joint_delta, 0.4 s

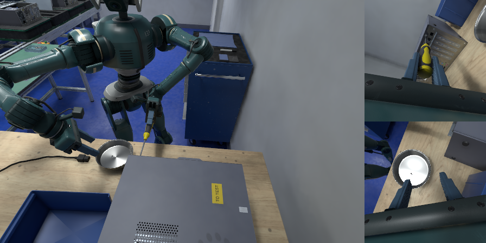R joints 102 80 -97 94 -60 82 -67, 436 -376 1082, 9 50 -86, 98 -18 0, 57. L joints 96 -4 -130 108 -19 -77 -129, 443 -162 1049, 76 -65 0, -11 -13 -99, 24. Torso joints 451. Camera 927 -429 1576, -54 50 -68, 65 76 4

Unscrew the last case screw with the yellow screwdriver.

R499499499496501500497500 L500496503485503512501476
